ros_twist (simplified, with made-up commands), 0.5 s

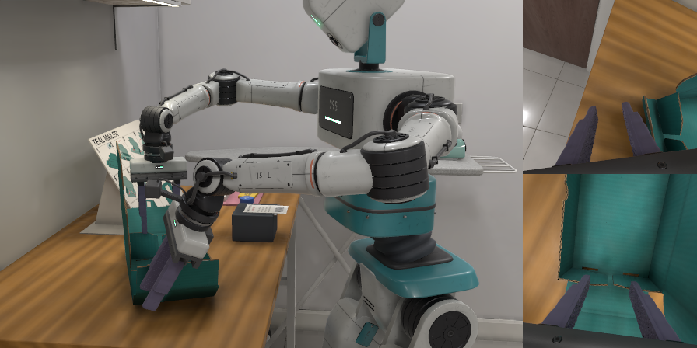R 512 -183 82, 1 0 -100, 100 2 1, 63. L 562 210 80, 44 -27 -86, 3 -95 31, 40. Base. Camera 611 1243 519, -23 -95 -21, -97 24 0

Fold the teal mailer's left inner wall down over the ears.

right_twist: {linear: {x: 0.000, y: 0.000, z: 0.000}, angular: {x: 0.00, y: 0.00, z: 0.00}}
right_gripper: {position: 0.065}
left_twist: {linear: {x: -0.001, y: -0.110, z: 0.025}, angular: {x: 0.01, y: -0.10, z: 0.04}}
left_gripper: {position: 0.066}
cmd_vel: {linear: {x: 0.000, y: 0.000}, angular: {z: 0.000}}
